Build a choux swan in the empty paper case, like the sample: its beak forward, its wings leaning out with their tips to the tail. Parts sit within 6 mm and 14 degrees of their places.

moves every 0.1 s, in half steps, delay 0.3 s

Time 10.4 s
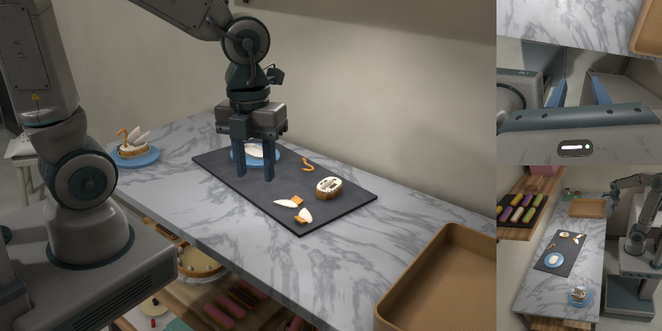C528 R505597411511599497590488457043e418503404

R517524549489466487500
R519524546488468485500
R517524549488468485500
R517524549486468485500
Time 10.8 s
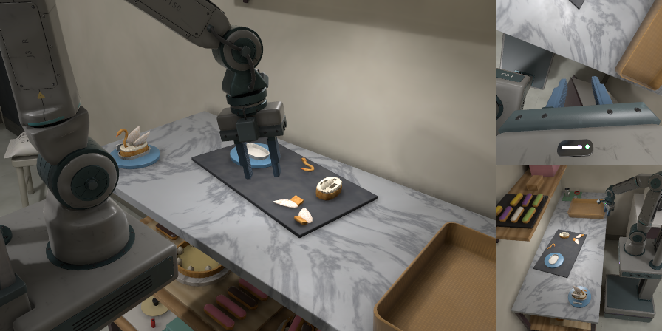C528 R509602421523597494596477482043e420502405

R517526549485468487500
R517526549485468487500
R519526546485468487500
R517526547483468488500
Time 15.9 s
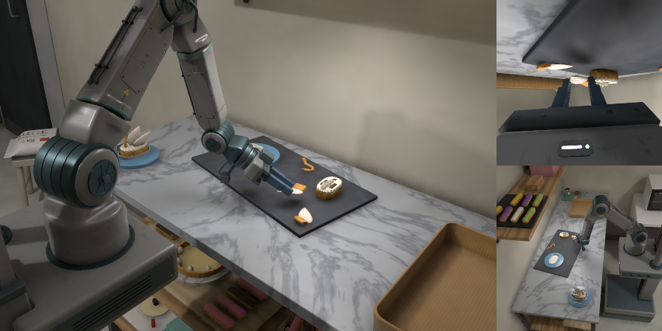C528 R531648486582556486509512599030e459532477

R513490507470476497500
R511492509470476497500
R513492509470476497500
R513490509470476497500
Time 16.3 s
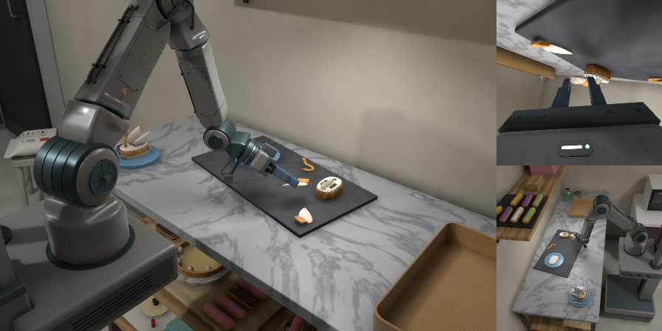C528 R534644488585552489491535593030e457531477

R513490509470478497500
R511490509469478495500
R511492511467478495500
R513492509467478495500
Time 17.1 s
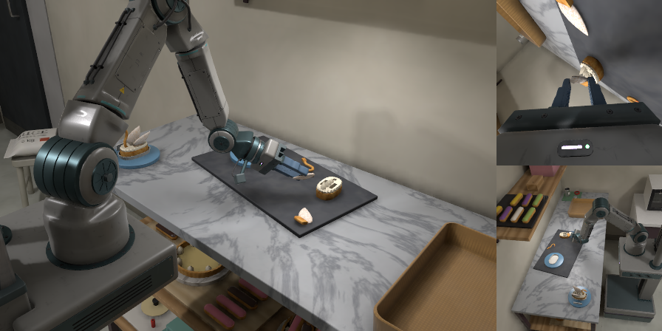C528 R539641491590544496466573560030e455533480

R511492507467480493500
R511492509467482493500
R513492509467482493500
R513492509467482491500
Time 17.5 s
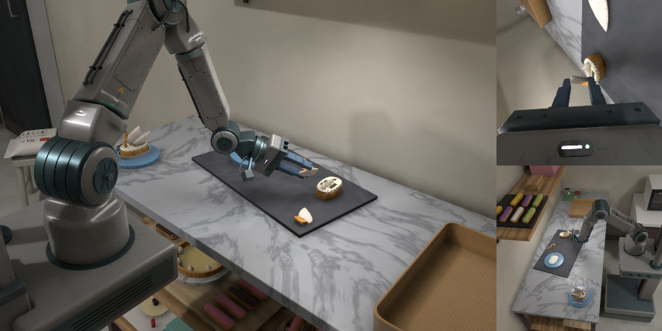C528 R542639493592540500463586534030e453535482

R511492509467482491500
R511492509465484491500
R513492509465484491500e484516520
R513494509465484491500
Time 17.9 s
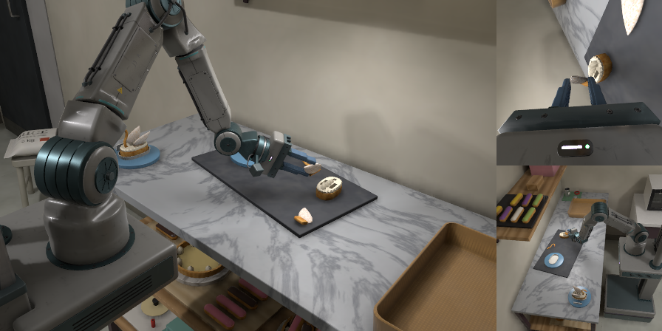C528 R544637495594535503465593507030e451537485

R511494509465484491500
R511494509467486489500
R511494507467486489500
R511496509465486489500
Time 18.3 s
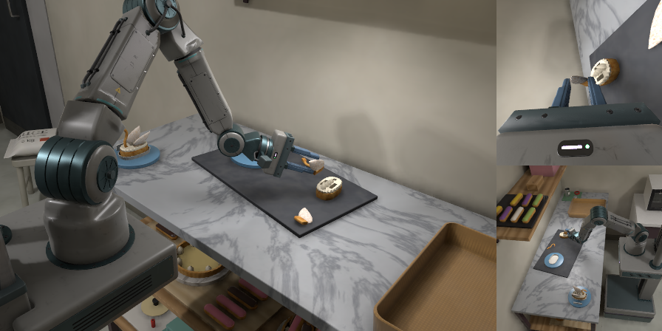C528 R547636497595530506472593478030e449540489

R511498509465488489500
R511500509467488489500
R509500507473490493500
R506500503481494494500
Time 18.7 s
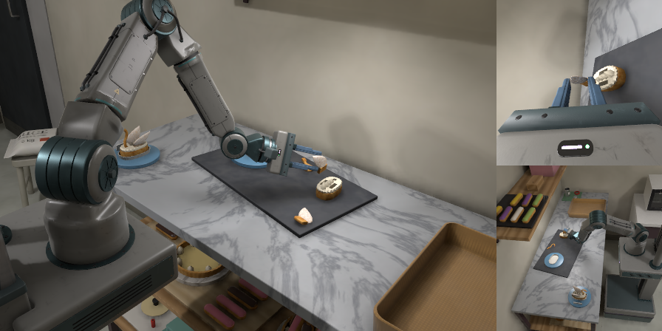C528 R550634499596525509482586452030e446544493

hold
hold
R500498500500500500500
hold
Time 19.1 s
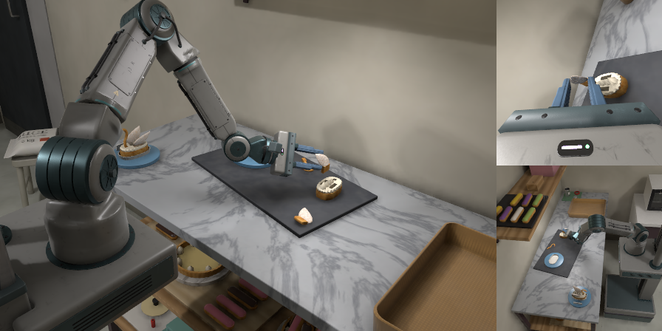C528 R551635500597522511490577436030e444549496

R500502500
R502512498
R502522498498500502500
R502528498
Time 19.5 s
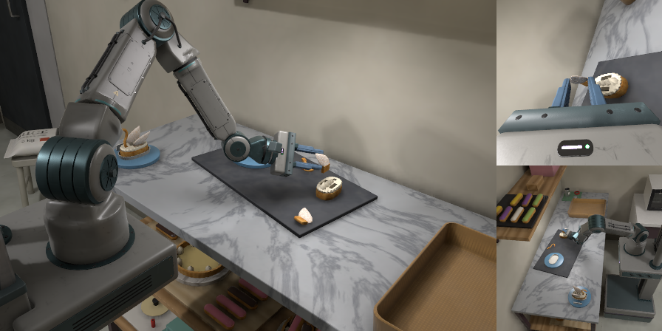C528 R551634501597522511490576436030e444549496

R500528498498500500500
R500524498
R500518500
R500512500
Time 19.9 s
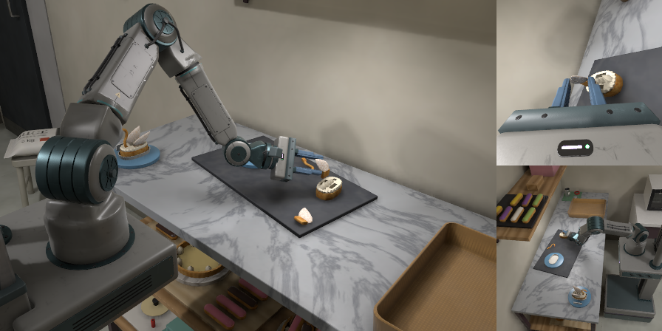C528 R551639500597523511490576435030e445552498

R500510500
R500508498
R500510498
R500508500
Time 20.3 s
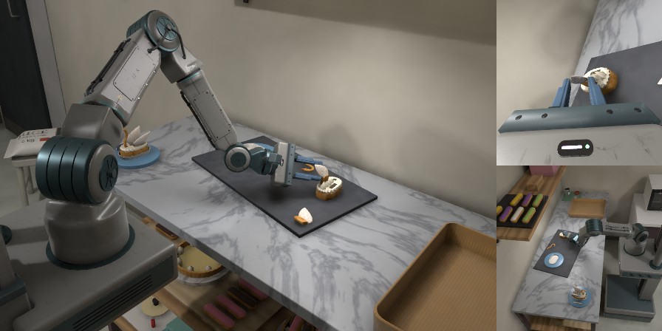C528 R551643500597522511490575435030e446556499

R500508500
hold
hold
hold
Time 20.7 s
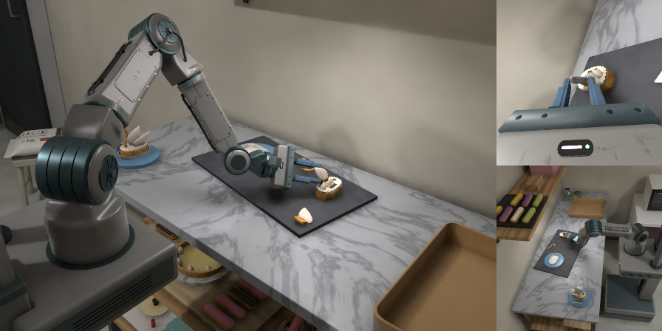C528 R551645500597522511490575435030e447557500

R500498502500500500509
R500496500
R500498500
hold
hold
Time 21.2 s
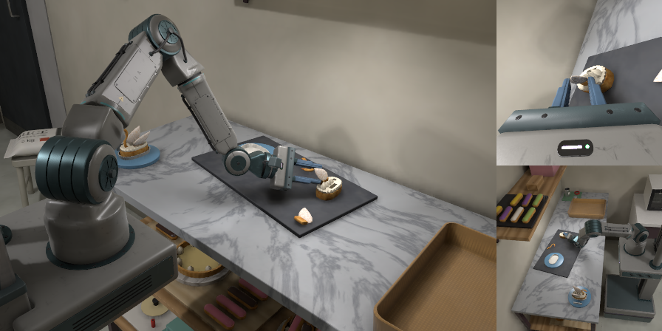C528 R551645500597522511490576435036e447558500

hold
hold
hold
R484496498
R467490495502500502500
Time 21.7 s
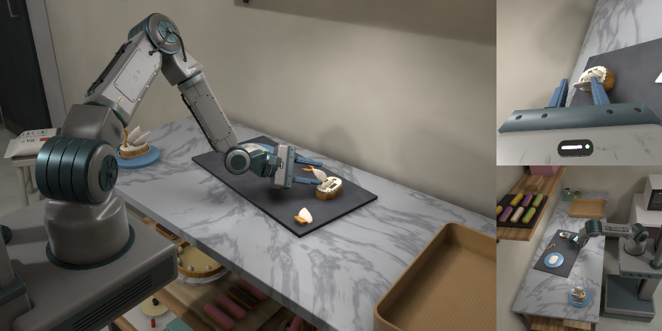C528 R551644500597522511490575435039e447557500

R459482494511502505500
R465478495521504508500
R479480496527508511500
R492482497532510515500
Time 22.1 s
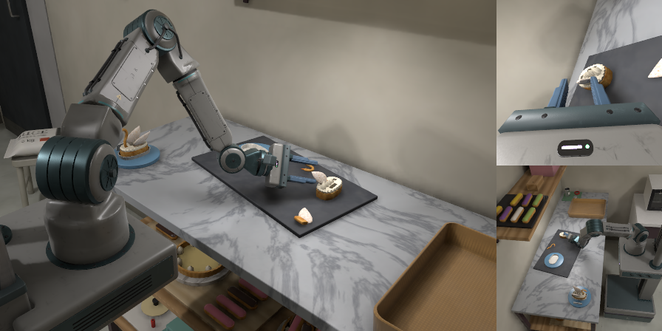C528 R547643499597523511489576436039e444555500

R500482500534510515500
R502484500534512515500
R504486500534512515500
R504486502534512515500
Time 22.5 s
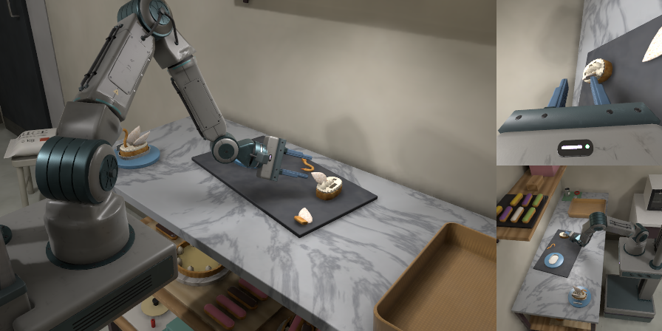C528 R543639499595530511478586455039e444545494

R506486499532514515500
R506488499532514515500
R506492501534514515500
R508496499532514515500
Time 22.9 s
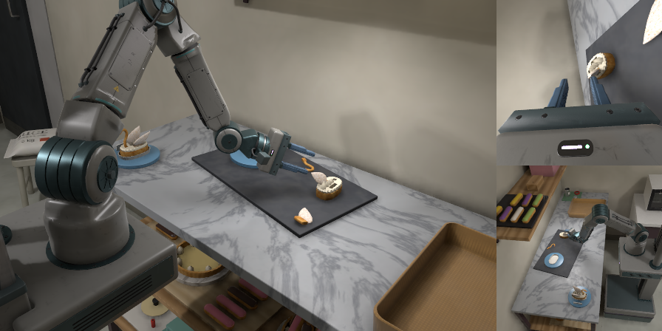C528 R544635499592537510466592480039e447537487

R508496501532516515500
R506496501532516515500
R506496499532518515500
R506498499530518515500
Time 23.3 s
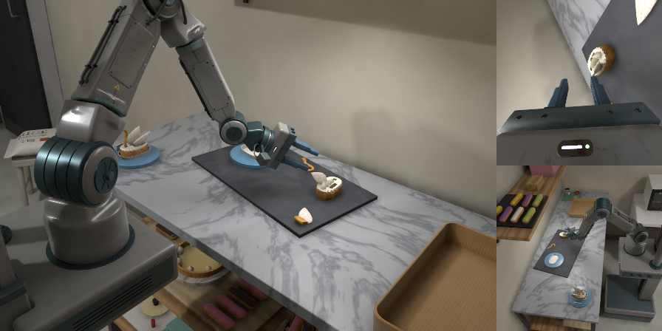C528 R545634499589544510455589506039e451532480

R506498501530518515500
R506498501530518515500
R506496499530520515500
R506496499529520513500
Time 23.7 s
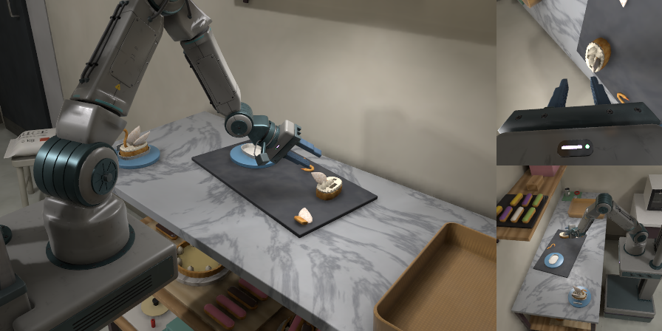C528 R546634499585552509448579533039e454528475

R504498502529520513500
R506498499528522515500
R506496499528522515500
R506496501527522513500
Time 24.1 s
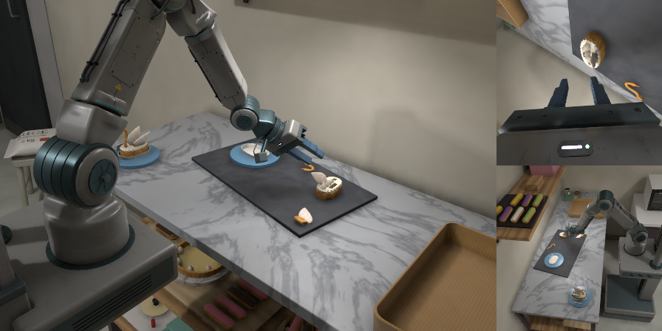C528 R547633499581558509448564557039e457525471

R506498501527524513500
R506498499526524515500
R506496499526524515500
R506496501525526513500
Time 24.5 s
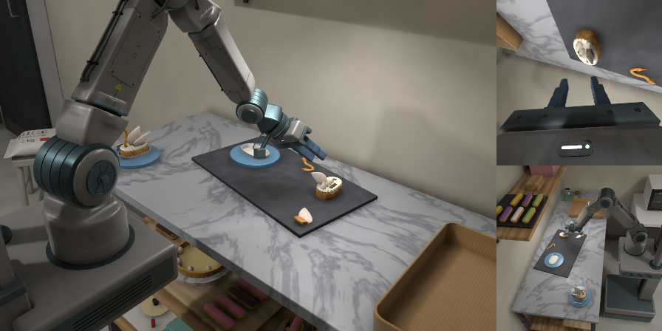C528 R549632500576565509453544576039e459524468

R504498502524526514500
R504498502524526514500
R504496500524526514500
R506496499524528514500
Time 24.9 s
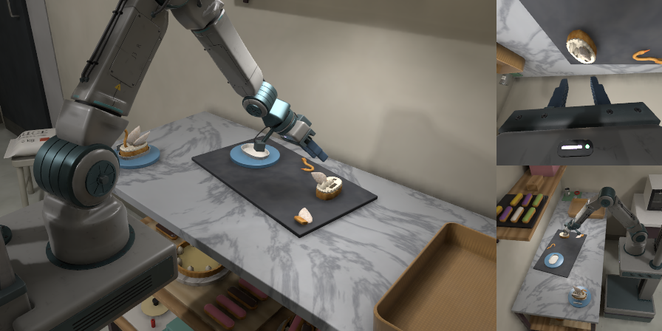C528 R550632500570571508466524591039e459523466

R506498499524528514500
R506498499522528514500
R504498500522528514500
R504498500522530514500
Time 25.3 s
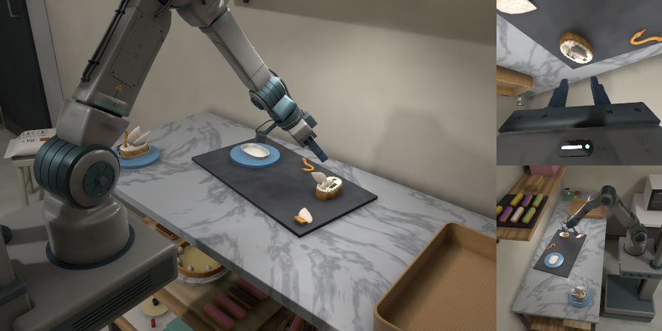C528 R551631500564576507484504599039e461522464

R504496500520530514500
R506496499520530514500
R506496499519530512500
R506498501519530512500
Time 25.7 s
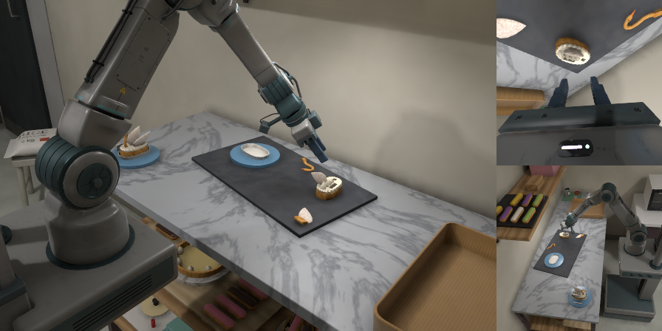C528 R552631500558581506506488599039e467522458

R504498502518532514500
R504498500518532514500
R504498500515532513500
R504498500515532513500
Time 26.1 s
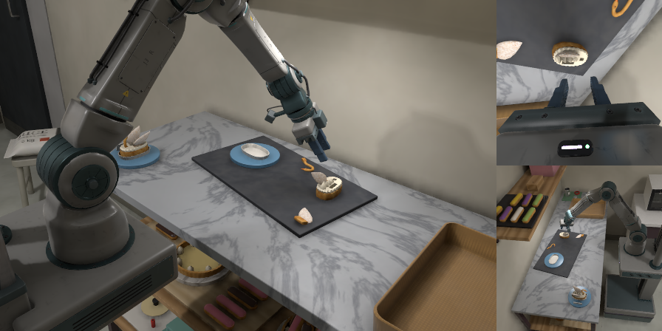C528 R553630500551586506530476592039e471522454

R504498502515532513500
R506498499515532513500
R506498499513532513500
R504498500513534513500
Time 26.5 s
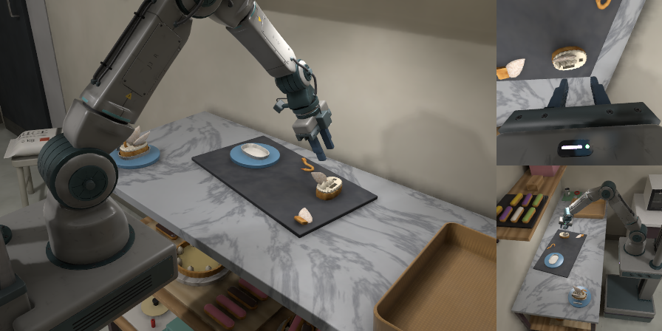C528 R554630500544590504554470578039e474523452

R504498502513534513500
R504500502511534513500
R506500499511534513500
R506498499511536511500
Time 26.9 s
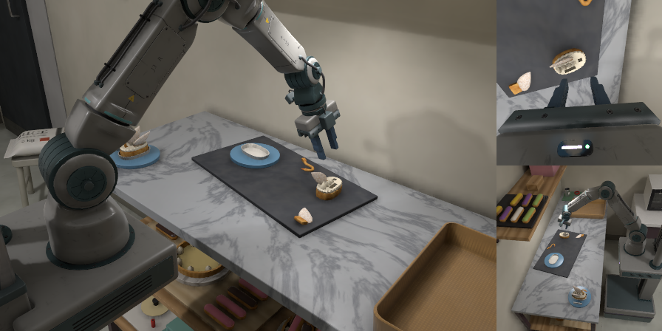C528 R555629500537593504574468559039e477525451

R504498500509536511500
R504500502509534511500
R504500502509534513500
R504500500507536513500
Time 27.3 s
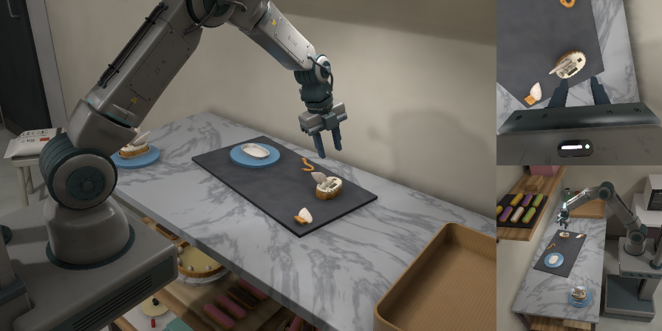C528 R556629500529596503589472535039e480527451

R504500500505536512500
R504500502505536512500
R504500502505536512500
R506502499505536512500
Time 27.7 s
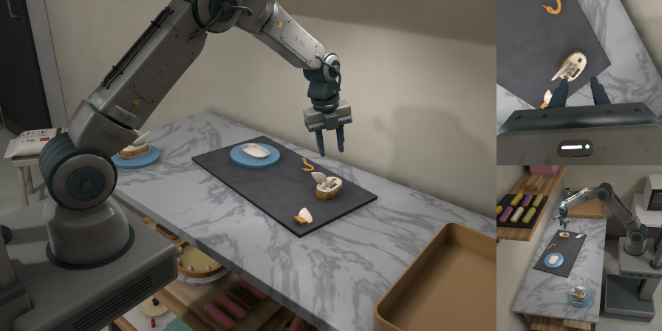C528 R557629500521598502597479508039e482529452

R504502500505536512500
R504502500503536512500
R504502500503536510500
R504504502501536510500
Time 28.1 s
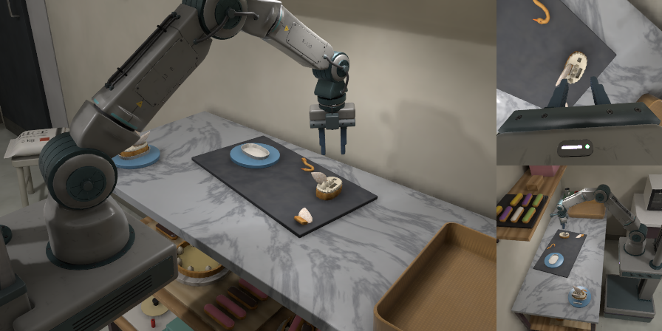C528 R558629500513599501597487481039e485533454

R504504500501536512500
R504506500501534510500
R504506500499528508500
R502504502499520506500
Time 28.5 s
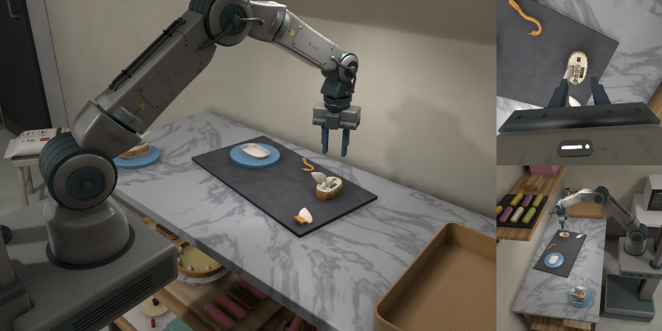C528 R559630500505600500589495455039e487536456

hold
hold
hold
hold
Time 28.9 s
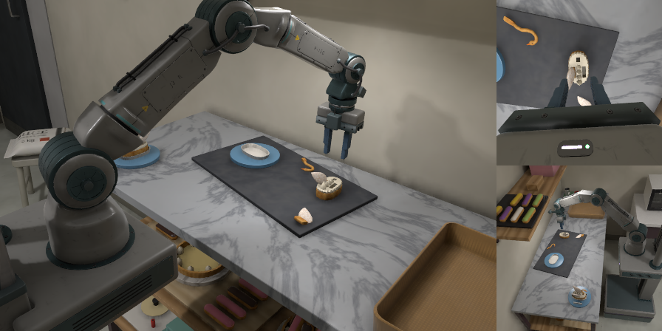C528 R560631501500600499579499439039e490540458

R500512500502502500531
R498524500
R498532500
R500534502
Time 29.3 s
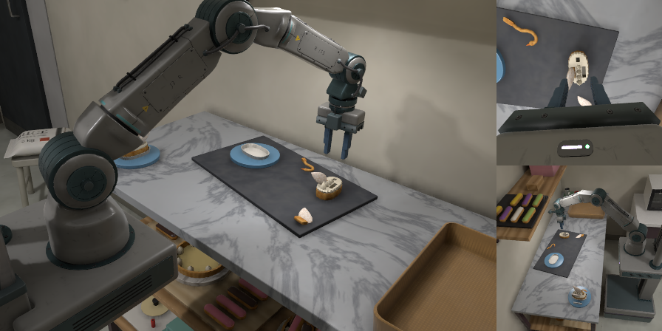C528 R560631501500600499579499439039e490540458

R498550500500502500500
R498566500
R500574500
R502568502
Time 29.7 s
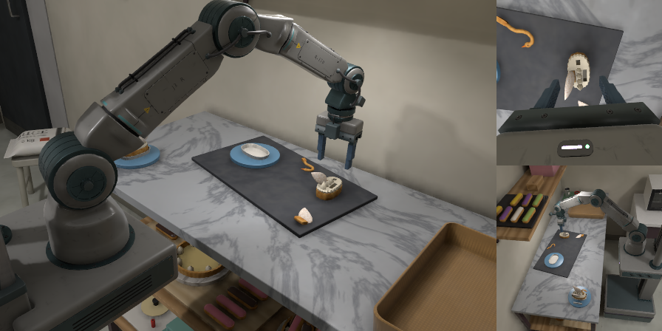C528 R560638501500600500579500438070e491542458

R500552500
R500536500
R500518500
hold
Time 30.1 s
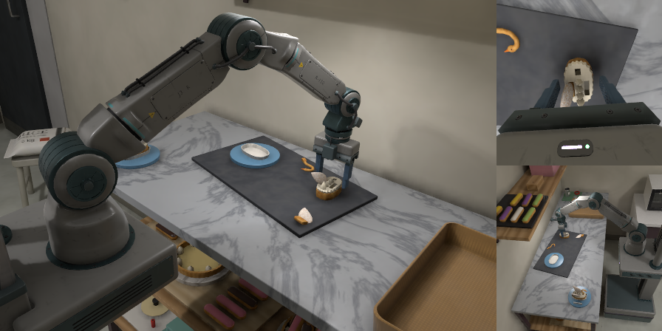C528 R560653501500600500578500438070e495549461

R500498500
hold
hold
hold
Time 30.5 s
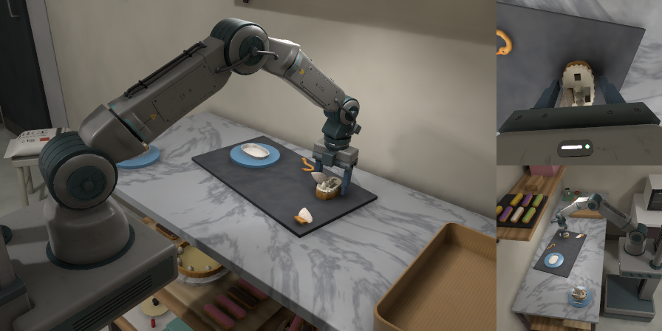C528 R560657501500600500578500438070e496551462

R500500500500500500475
hold
hold
hold
hold
